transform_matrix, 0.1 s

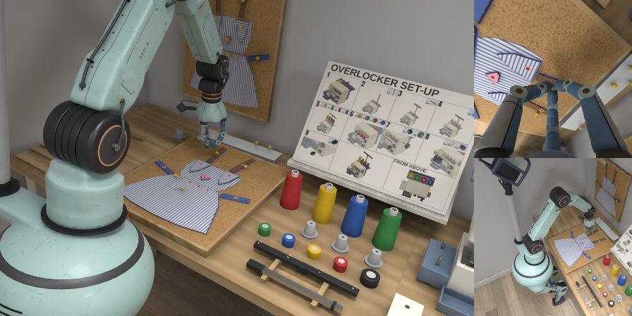R 474 39 54, 5 0 -100, 100 -3 5, 5, tips 0 -10 146, 10 5 146, -9 4 146. Base. Camera -525 -574 668, 78 40 -49, 50 -86 9
matrix: 0.034 0.998 0.055 0.474 0.999 -0.034 0.001 0.039 0.003 0.055 -0.999 0.054; gripper: 0.005; thumb: 0.000 -0.010 0.146; index: 0.010 0.005 0.146; middle: -0.009 0.004 0.146
base: 0.000 0.000 0.000

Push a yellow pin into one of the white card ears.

matrix: 0.034 0.998 0.051 0.432 0.999 -0.034 0.003 0.033 0.004 0.051 -0.999 0.053; gripper: 0.000; thumb: 0.000 -0.003 0.142; index: 0.000 0.000 0.140; middle: 0.001 -0.001 0.141
